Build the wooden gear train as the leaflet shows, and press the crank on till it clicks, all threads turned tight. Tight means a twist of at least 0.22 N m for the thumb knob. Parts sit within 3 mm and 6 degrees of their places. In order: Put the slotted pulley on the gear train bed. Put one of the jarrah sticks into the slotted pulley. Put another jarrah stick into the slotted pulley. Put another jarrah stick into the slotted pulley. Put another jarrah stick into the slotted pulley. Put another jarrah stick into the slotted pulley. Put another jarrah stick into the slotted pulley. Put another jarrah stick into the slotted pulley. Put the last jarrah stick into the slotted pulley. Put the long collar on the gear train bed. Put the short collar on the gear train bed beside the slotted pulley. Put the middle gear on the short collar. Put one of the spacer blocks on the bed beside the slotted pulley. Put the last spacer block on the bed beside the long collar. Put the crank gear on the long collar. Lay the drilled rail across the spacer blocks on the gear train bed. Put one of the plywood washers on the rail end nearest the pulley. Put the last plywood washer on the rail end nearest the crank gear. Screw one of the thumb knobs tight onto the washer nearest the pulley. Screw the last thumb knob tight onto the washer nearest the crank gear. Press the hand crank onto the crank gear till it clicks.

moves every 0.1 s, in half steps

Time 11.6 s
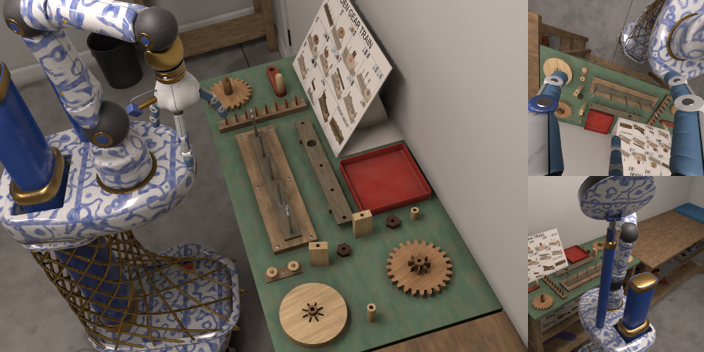C549 R433718473500600500494500600142t500418647i571541647m429541647e362664512

hold
R509504488500502500500t500506500i495497500m505497500
R522514473500506500500t500512500i490494500m510494500
R540532457500510500500t500511500i490494500m510494500
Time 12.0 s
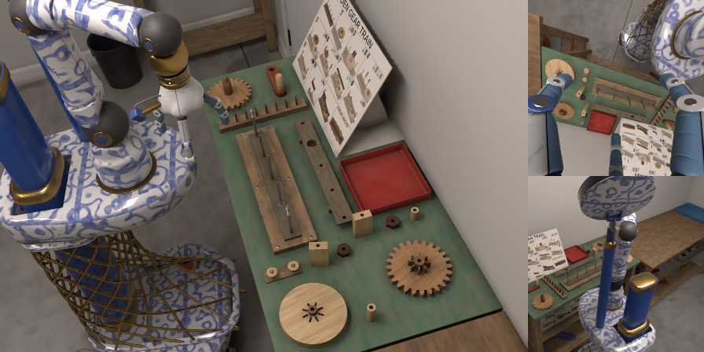C549 R434719471500600501496499600134t500425647i565538647m435538647e365663512

R554554445500512500500t500509499i491495499m509495499
R558568437500512500500t500506500i491495500m509495500
R558572434497514500500t500505500i490495500m510495500
R558572434496514498500t500506500i490494500m510494500
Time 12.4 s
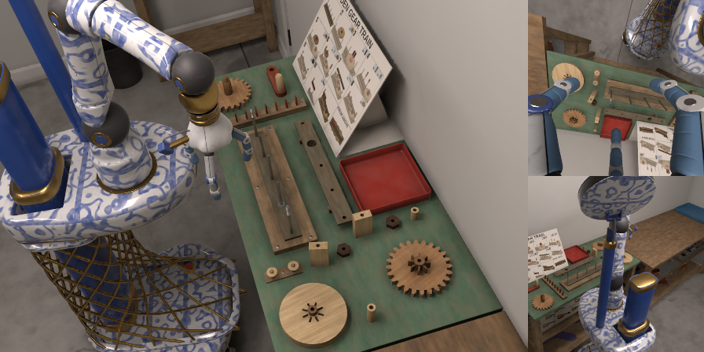C549 R446732458499600501505499600109t500435647i553531647m447531647e385664510

R558572434498514497500t500507500i490494500m510494500
R558570434499514498500t500508500i490494500m510494500
R558572434499514498500t500508500i490494500m510494500
R559572436498514497500t500508500i490494500m510494500
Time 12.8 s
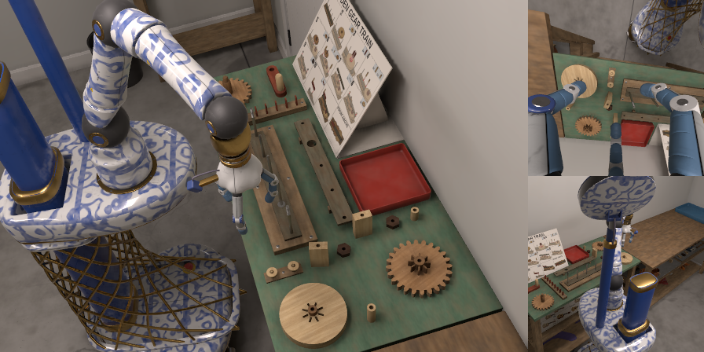C549 R459749443499600501516499599081t500446647i540523647m460523647e406671504

R559572436498514497500t500508500i490494500m510494500
R559572436499514498500t500508500i489494500m511494500
R558572434499514498500t500511500i489494500m511494500
R559574436498514497500t500512500i489494500m511494500
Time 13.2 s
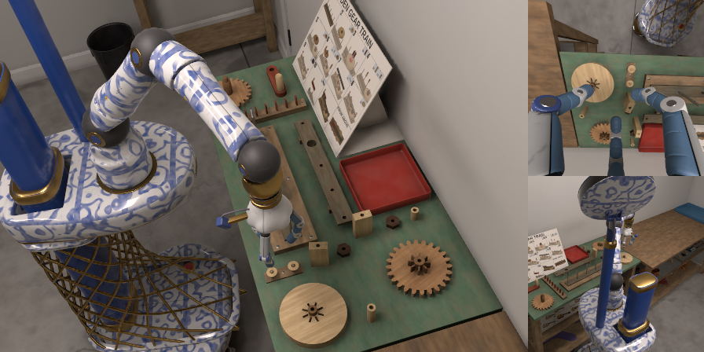C549 R472764429499600501526499597054t500457647i527516647m473516647e423683494

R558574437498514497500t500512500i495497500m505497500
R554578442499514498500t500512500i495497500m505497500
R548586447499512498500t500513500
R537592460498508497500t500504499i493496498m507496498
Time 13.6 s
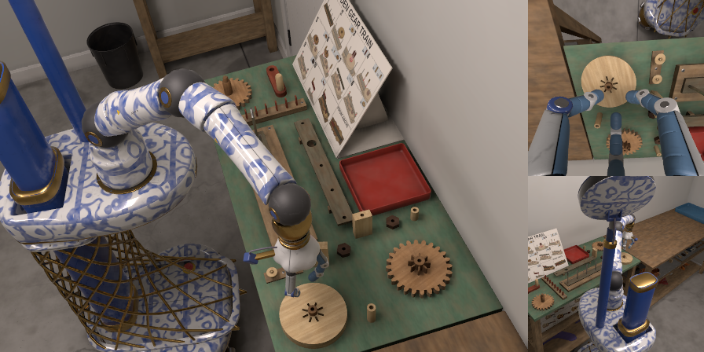C549 R481778419499600501534500594036t500471647i522513647m478513647e434700482

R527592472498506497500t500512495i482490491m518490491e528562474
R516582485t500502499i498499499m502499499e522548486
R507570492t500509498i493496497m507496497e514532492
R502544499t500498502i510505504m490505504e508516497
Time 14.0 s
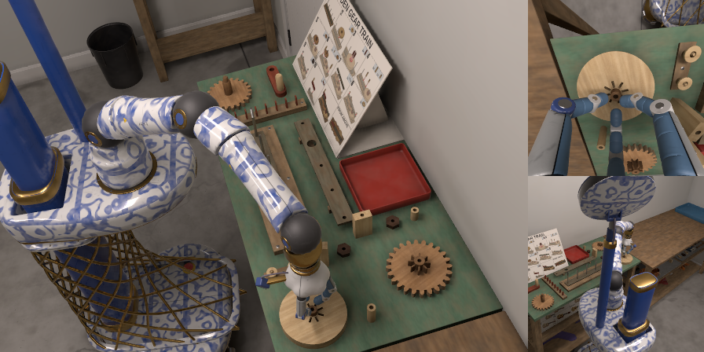C549 R485796415499600500536500593017t500479645i513508643m487508643e438711477

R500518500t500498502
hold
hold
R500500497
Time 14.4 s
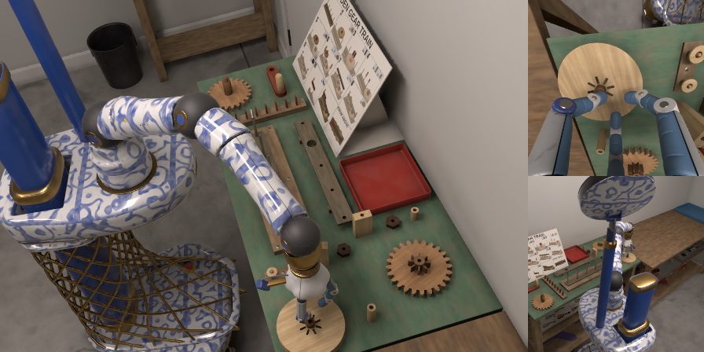C549 R485798415500600500536500593030t500477646i520511646m480511646e438712477

R497498482
R492496466500502500500
R492498463
R495504474
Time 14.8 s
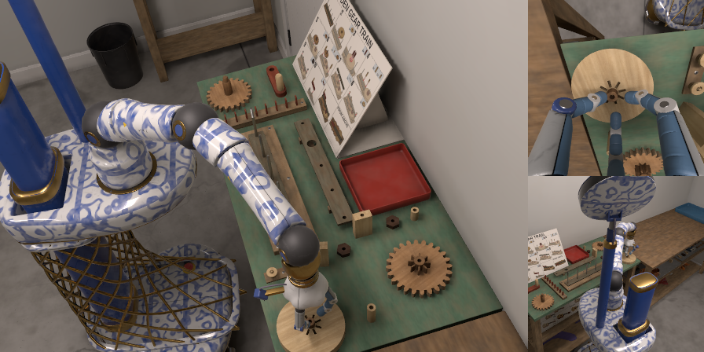C549 R484798408500600500537500593030t500477647i520511646m480511646e438715473

R498504487
hold
hold
R500500500
R500502500
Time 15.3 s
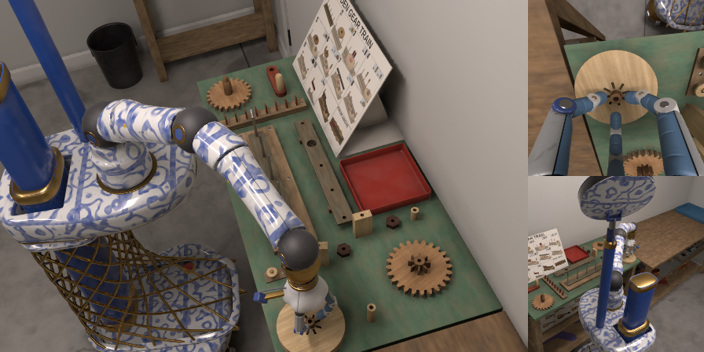C549 R484799407500600500537500593030t500477647i520511646m480511646e437716471

R500510500
R500520500
R500526500
R500524500
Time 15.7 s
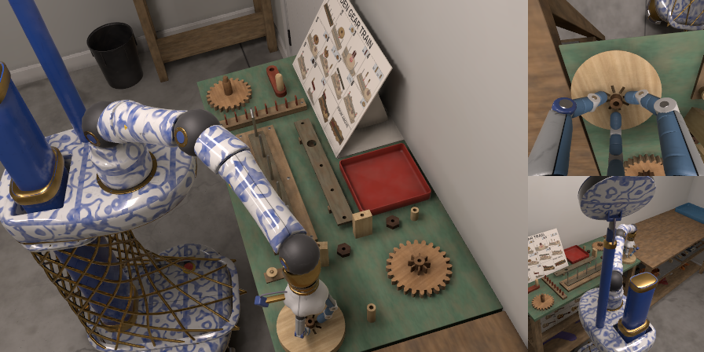C549 R484803407500600500537500593030t500477647i520511646m480511646e438718471

R501514502
hold
hold
Rt500503500i498499500m502499500
Rt500505500i493497500m507497500
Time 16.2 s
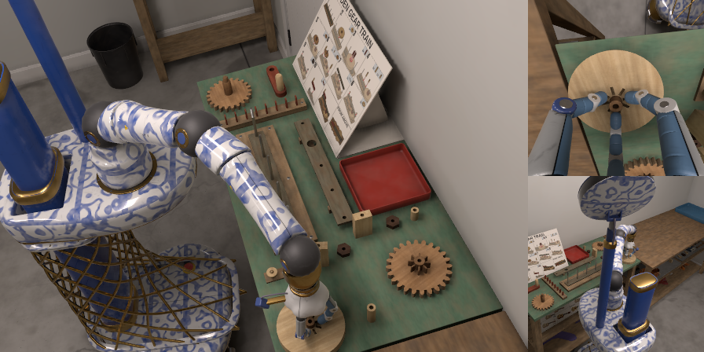C549 R484804408500600500537500593030t500477647i520511646m480511646e438719471

Rt500505500i492496500m508496500
Rt500505500i496498500m504498500
Rt500505500i497498500m503498500
Rt500506497i492495496m508495496
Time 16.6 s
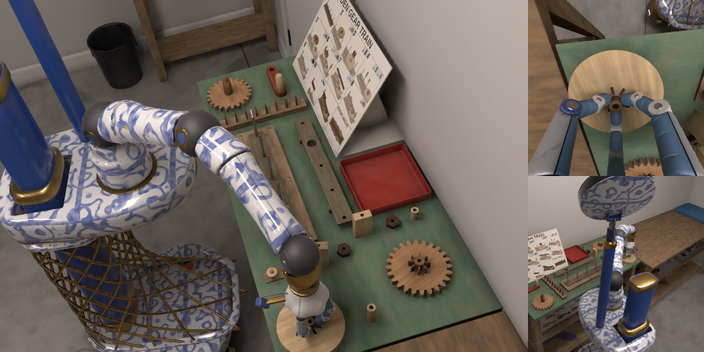C549 R484804408500600500537500593017t500484647i514508647m486508647e438719471

Rt500515491i480488487m520489487
R500500500t500521487i473484480m527485480
Rt500519489i476486482m524486482
Rt500520488i473485480m526485480
Rt500521487i473484479m527484479
Rt500522487i472484478
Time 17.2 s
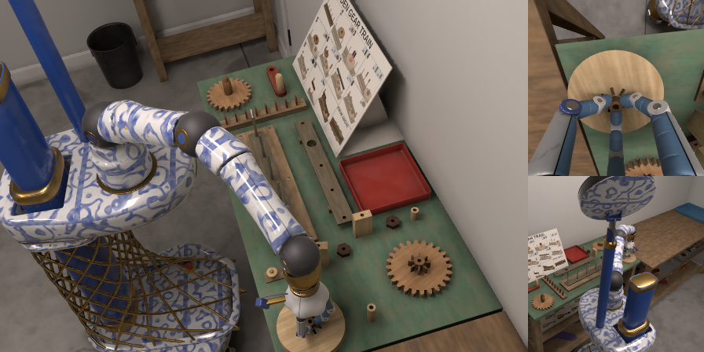C549 R484804408500600500537500593012t500485645i512507645m488507645e438719471

Rm528484478
hold
hold
hold
R500496500
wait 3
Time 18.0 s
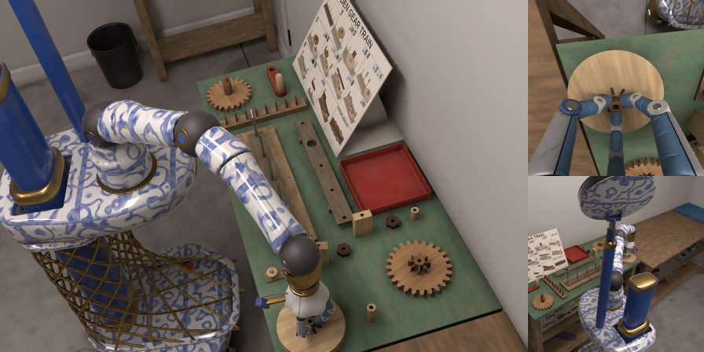C549 R484804407500600500537500593012t500485645i512507645m488507645e438719471

R498468501
R498434504
R496406515
R494398529502502499500
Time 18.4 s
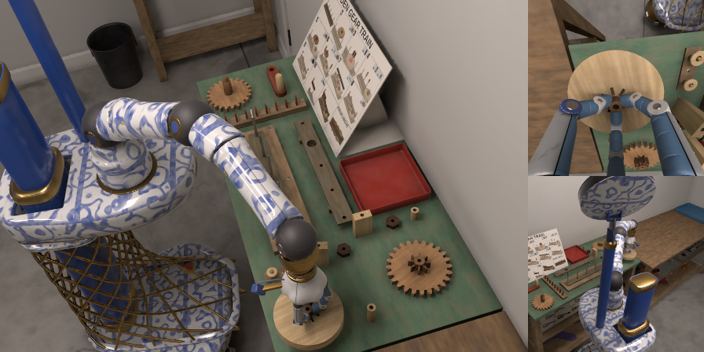C549 R483790409500600500537500593012t500485645i512507645m488507645e436712473

R493402550503504500500e488432547
R490414570501504502500e488426567
R486434588501506502500e483422578
R483448600501506502500
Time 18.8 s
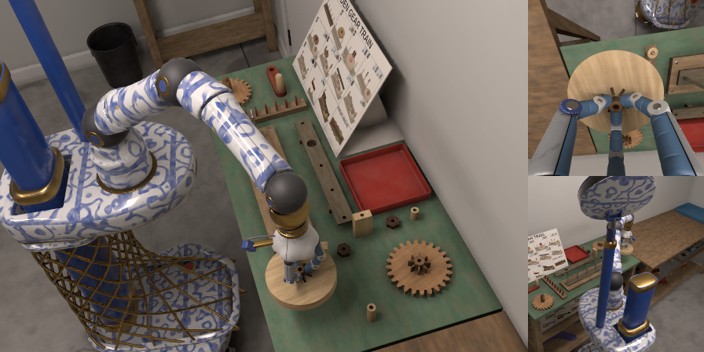C549 R481774425501600500541499591012t500485645i512507645m488507645e433696486

R482460606501506502500
R483468610501506502500
R482470609501506502500
R482470609501506502500
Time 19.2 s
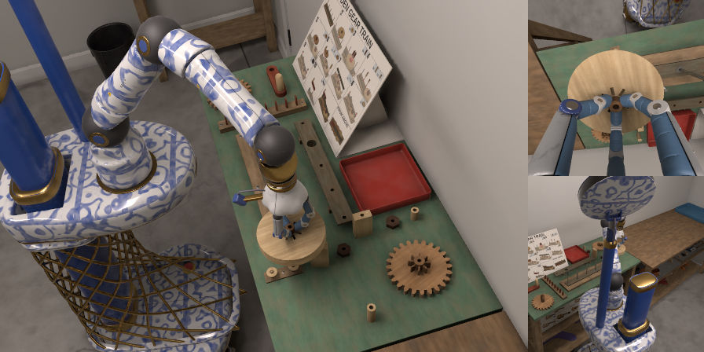C549 R477767447501600500545499589012t500485645i512507645m488507645e425682502

R483470610501508502500
R483472610502508503500e450462560
R483472610502506503500e448468554
R483474610501506502500
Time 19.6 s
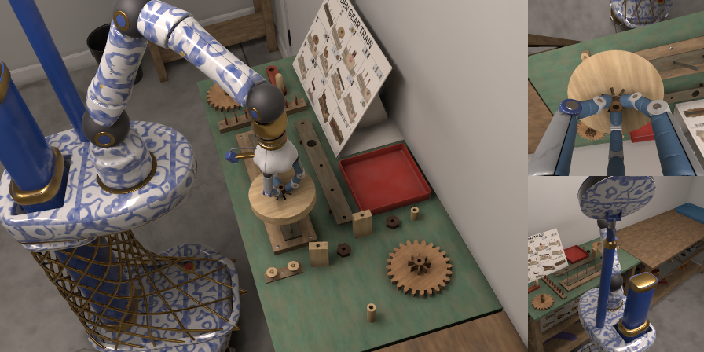C549 R474761470500600500549500587012t500485645i512507645m488507645e413673514

R482486609501506502500
R482502606501506502500
R489530578
R494552549501504502500
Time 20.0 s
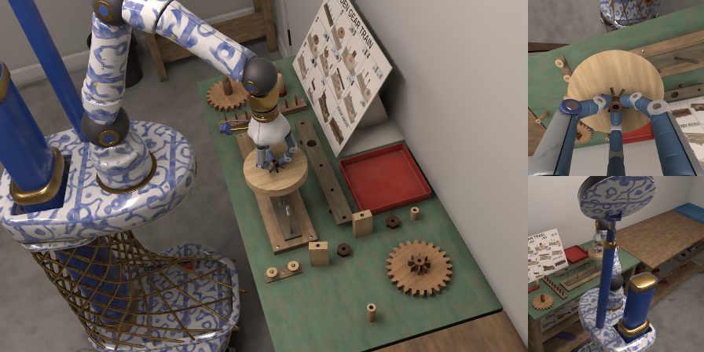C549 R471763488500600500552500586012t500485645i512507645m488507645e404669520

R497560522i471484477
R497552510
R498530501
hold
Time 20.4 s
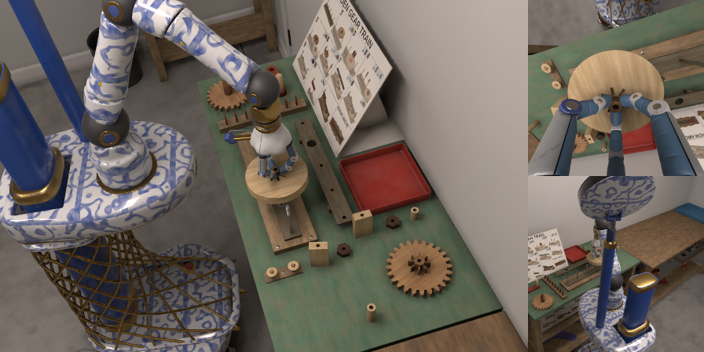C549 R471774491499600501553500585012t500485645i512507645m488507645e408671521

R500498500
hold
hold
R500504500
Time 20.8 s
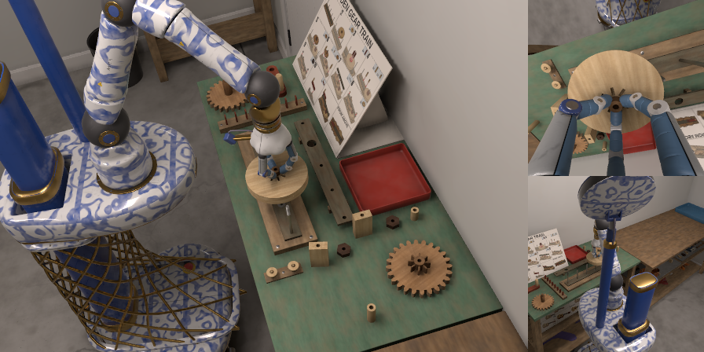C549 R471774491499600501553500585012t500485645i512507645m488507645e407671521

R498510501500498500500
R498514501
R498518501
R497530500
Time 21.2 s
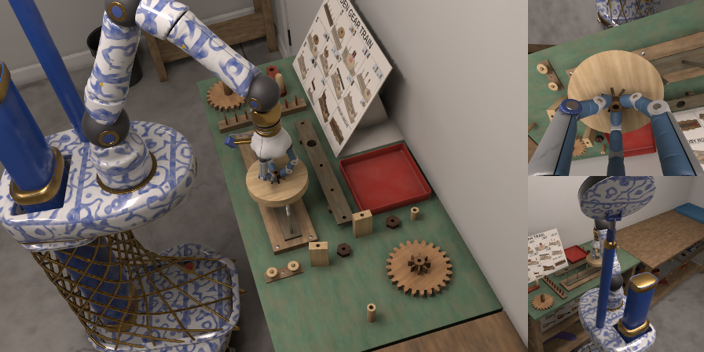C549 R470777491499600501552500585012t500485645i512507645m488507645e409671521

R499542498
R500550500
R500554500e533518508
R500556500
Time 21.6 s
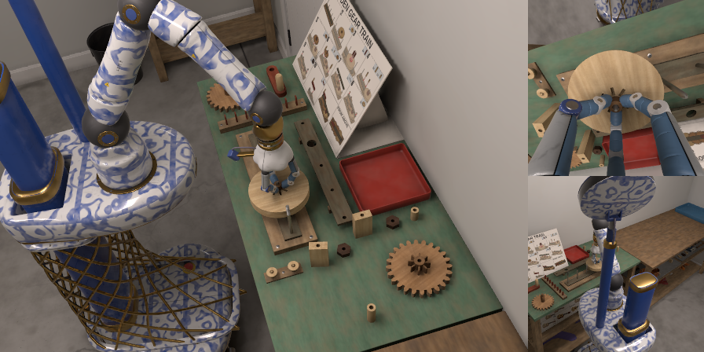C549 R470789491499600501552500585012t500485645i512507645m488507645e415674522

R500554500
R500544500
R499530498
R498516501
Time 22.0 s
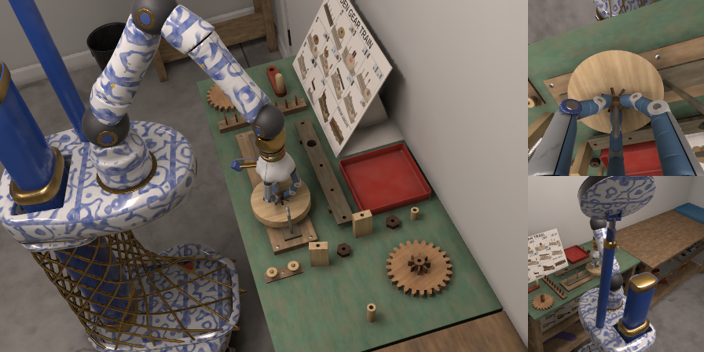C549 R470797491499600501552500585012t500485645i512508645m488507645e421678522

hold
R500498500
hold
Rt500517491i477487484m522488485
R500500500t500506497i492495496m508495496
Rt500499500i501500500m499500500
Rt500499500i501501500
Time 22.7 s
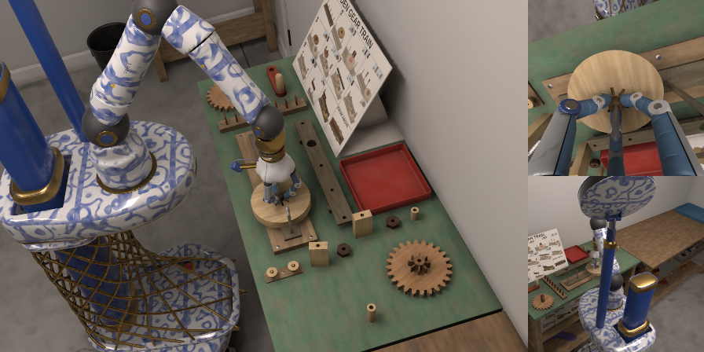C549 R470797491499600501552500585015t500484646i513508646m487508646e421678522

Rt500499500i501501500m499501500
Rt500498500i501501500m499501500
Rt500497500i502501500m498501500
Ri502501499
Ri502501500m498501500
Rt500499500i503501500m497502500
Rt500499501
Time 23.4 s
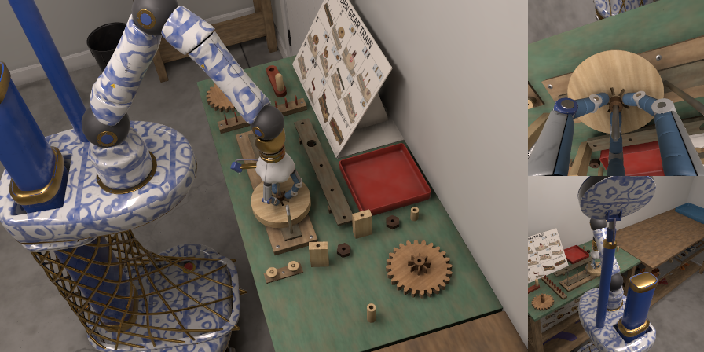C549 R470797491499600501552500585023t500480646i517510646m483510646e421678522

Ri502501501
Rt500499500
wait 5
R500502500
hold
hold
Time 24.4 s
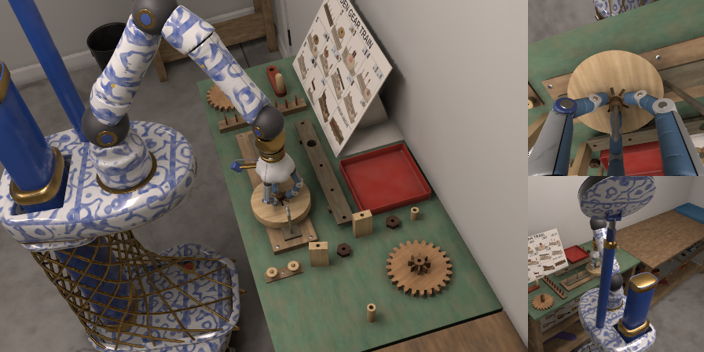C549 R470797491499600501552500585027t500479646i519511646m481511646e421678522

R500470500
R500436500t500501501i498499501m501499501
R493410508t500503501i496498500m503498501
R484408519500502500500t500504501i496497500
